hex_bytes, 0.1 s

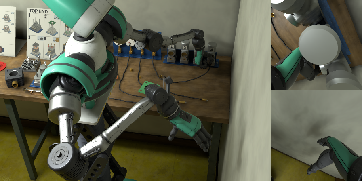R 138 960 881, 0 100 0, 97 0 -24, 96, tips 15 -12 123, 21 106 124, 4 106 125, -13 107 122, -28 104 102. L 374 1333 1783, 79 60 -12, 61 -79 7, 0, tips 17 -36 106, 19 -56 109, 7 -44 68, -9 -40 60, -21 -40 54. Base. Camera 1382, -2 64 76, 100 4 0

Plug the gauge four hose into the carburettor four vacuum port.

8008008008008008000008008008008008008008008008008008008008008008007FE7FB80C800800800F1D80080D8007FC7F1800800800800800800800800800800800800800
